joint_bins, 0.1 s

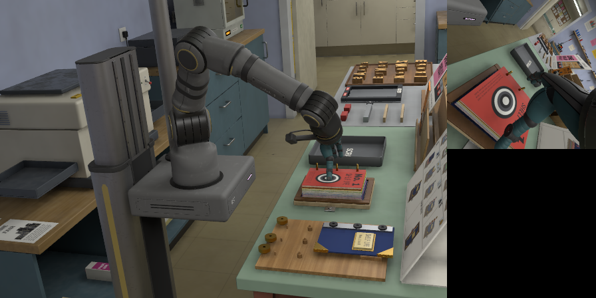R joints 59 29 44 101 21 66 -120, 446 -49 67, 12 2 -99, 0 100 2, 81, tips 13 -29 92, 18 107 92, 3 109 92. Torso joints 503. Base. Camera 635 -1274 588, -34 88 -34, 94 32 -10

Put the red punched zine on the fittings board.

128 130 127 129 127 125 127 255 128 128 128 128 130 126 128 129 128 128 128 128 128
